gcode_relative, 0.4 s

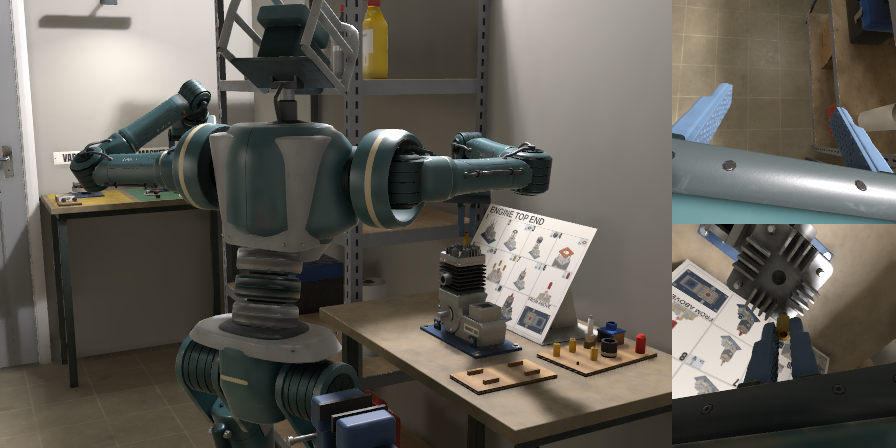R 533 -163 249, 0 0 -100, -31 95 0, 12. L 339 530 422, 46 49 -74, 72 -69 0, 95. Base. Camera -1178 -864 612, 83 52 -18, 53 -85 -1

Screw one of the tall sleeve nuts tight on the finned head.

T1 G91 G1 X-0.2 Y0.0 Z-8.5 A0.0 B0.0 C0.0 S9.0
